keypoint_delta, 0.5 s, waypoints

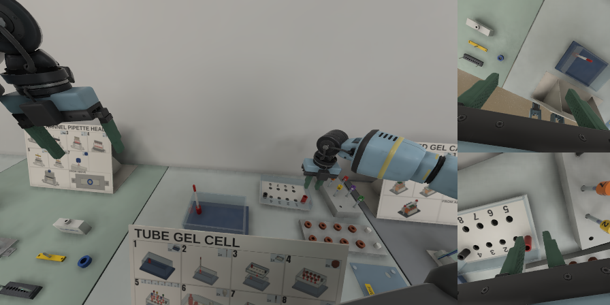R 335 477 411, 1 100 0, 99 -1 -17, 30. L -302 192 267, 0 100 0, 99 0 17, 110. Base. Camera 1405, 0 60 80, 100 0 0

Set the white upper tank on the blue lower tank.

R500550499499500501499500501 L500500500 B500500500
